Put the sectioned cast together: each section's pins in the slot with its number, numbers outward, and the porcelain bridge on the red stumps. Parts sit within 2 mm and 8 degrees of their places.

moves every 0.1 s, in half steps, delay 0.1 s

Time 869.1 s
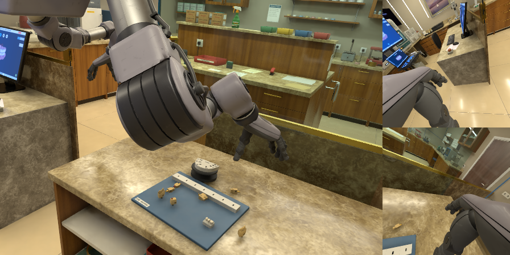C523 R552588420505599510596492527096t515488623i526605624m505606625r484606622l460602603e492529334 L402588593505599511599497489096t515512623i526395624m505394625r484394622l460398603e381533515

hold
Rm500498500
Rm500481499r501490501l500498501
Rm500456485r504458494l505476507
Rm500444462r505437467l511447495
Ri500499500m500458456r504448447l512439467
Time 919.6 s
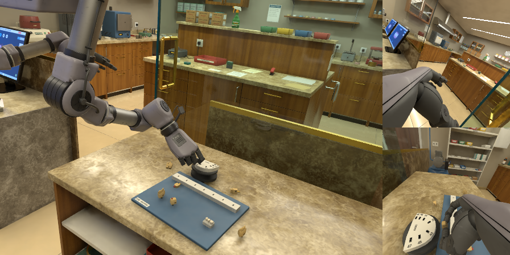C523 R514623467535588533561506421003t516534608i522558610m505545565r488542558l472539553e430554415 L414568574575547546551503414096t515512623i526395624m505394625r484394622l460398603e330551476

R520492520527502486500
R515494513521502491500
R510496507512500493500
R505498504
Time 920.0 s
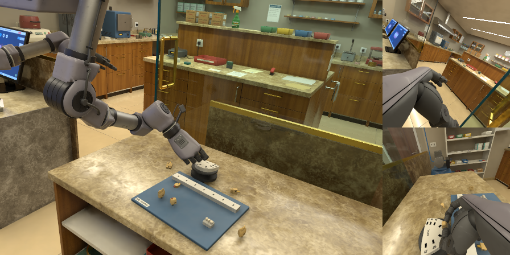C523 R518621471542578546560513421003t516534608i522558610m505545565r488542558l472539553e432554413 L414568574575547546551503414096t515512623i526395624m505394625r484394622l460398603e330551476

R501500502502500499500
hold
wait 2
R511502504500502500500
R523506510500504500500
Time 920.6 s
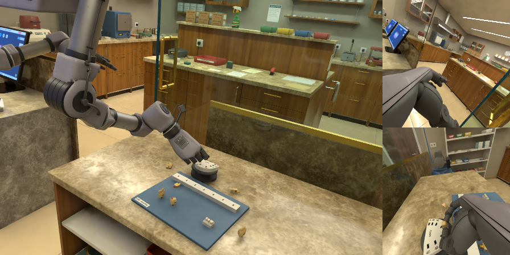C523 R519621472544576548560514422003t516534608i522558610m505545565r488542558l472539553e432554412 L414568574575547546551503414096t515512623i526395624m505394625r484394622l460398603e330551476

R537510519500506500500
R545514523498506501500
R551516524498508501500
R549516525498508501500
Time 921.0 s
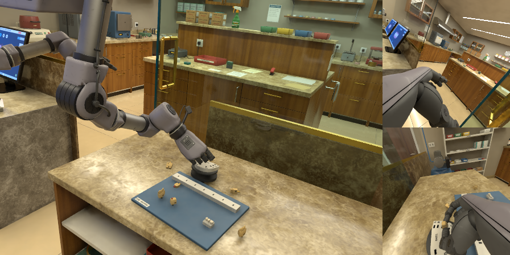C523 R526623475545576546558514420003t516534608i522558610m505545565r488542558l472539553e439556417 L414568574575547546551503414096t515512623i526395624m505394625r484394622l460398603e330551476

R541516521500506500500
R531516514500504500500t500503499m500500501r500499501
R514516505
R504512502498502501500
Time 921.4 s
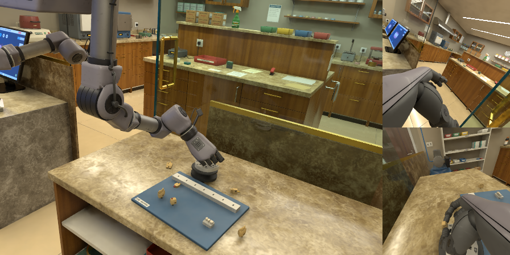C523 R534627479547577544554514417003t516534608i522558610m505545565r488542558l472539553e447558423 L415567574575547546551503414096t515512623i526395624m505394625r484394622l460398603e330551476

R499510498
R499510498
R499508498
R500506500
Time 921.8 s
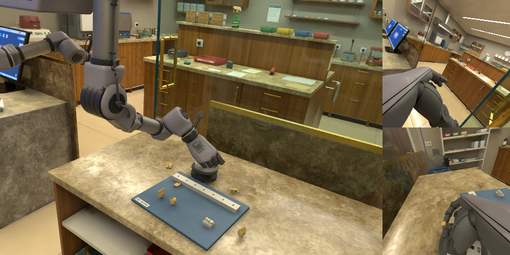C523 R535629479547577543553514416003t515534608i522558610m505545566r488542559l472539553e448559425 L414568574575547546551503414096t515512623i526395624m505394625r484394622l460398603e330551476

Ri500496498
Rt501504498m500500499r500500499
Rt501505498i499495497r500501498l500500499
Rt501506498i499494497m500500498l500501499
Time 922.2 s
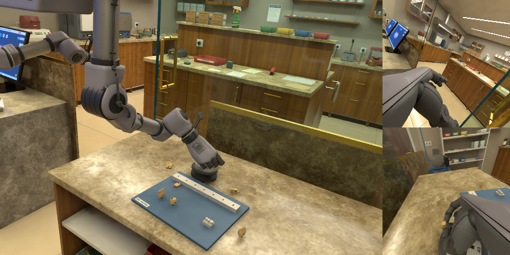C523 R535630479547577543553514416003t515533608i522558610m505545566r488542559l472539553e448559425 L415568574575547546551503414096t515512623i526395624m505394625r484394622l460398603e330551476

Rm500500498r500501498
Rt501507497i499493496l500501499
hold
hold
R498504501
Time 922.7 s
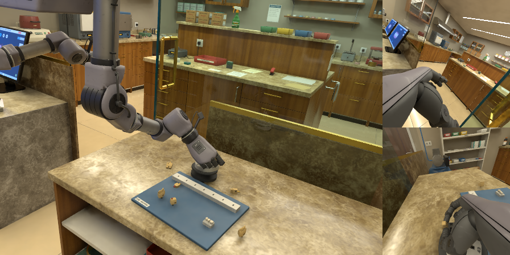C523 R535630479547577543553514416002t515534608i522557609m505545563r488543556l472540551e448559425 L415568574575547546551503414096t515512623i526395624m505394625r484394622l460398603e330551476

R498506501
R498508501
R497510500
hold
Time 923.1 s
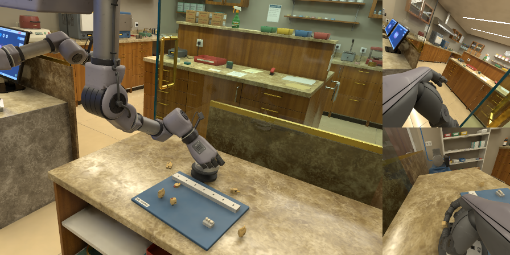C523 R535630479547578542553514417002t515534608i522557609m505545563r488543556l472540551e449559425 L415568574575547546551503414096t515512623i526395624m505394625r484394622l460398603e330551476

hold
Rt501504499i500496499
Rt500500501i500499500
Rt500499500i500501500
R497508500
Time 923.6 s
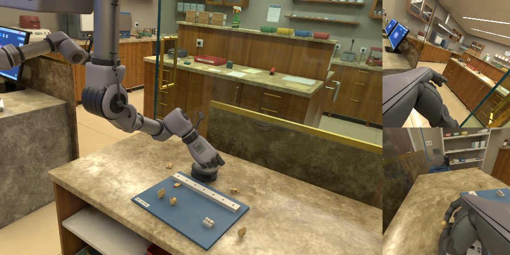C523 R535630479546578542553513417003t515533608i522558610m505545563r488543556l472540551e449559425 L415568574575547546551503414096t515512623i526395624m505394625r484394622l460398603e330551476

Rt500499499i500501499
Rt500499500i500502500
Rt500497500i500504500
Rt500497500i500503500
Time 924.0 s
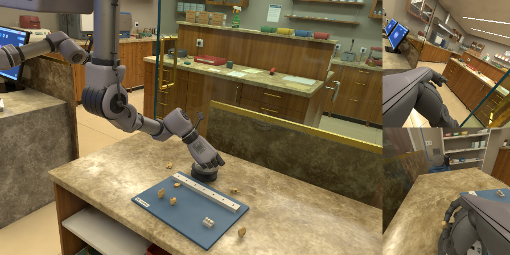C523 R535630479546578542553513417005t515531608i522559609m505545563r488543556l472540551e449559425 L415568574575547546551503414096t515512623i526395624m505394625r484394622l460398603e330551476

Rt500498500
Rt500501500
R498508501500500500500t500501500
R498506501496498505500
